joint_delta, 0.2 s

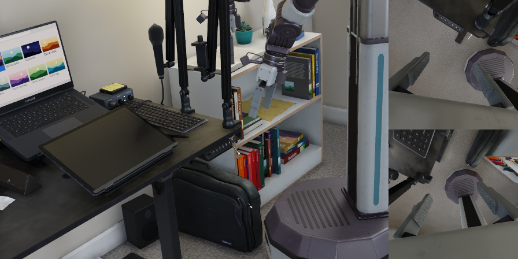R joints 11 -7 -45 94 9 -107 37, 372 63 906, 0 0 -100, 0 -100 0, 104. L joints 20 62 -83 108 -12 -45 66, 314 315 812, 31 -2 -95, -47 -87 -14, 104. Torso joints 916. Camera 522 1861 1440, -1 -92 -40, -99 5 -10

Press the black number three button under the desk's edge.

L482454440417681556312500
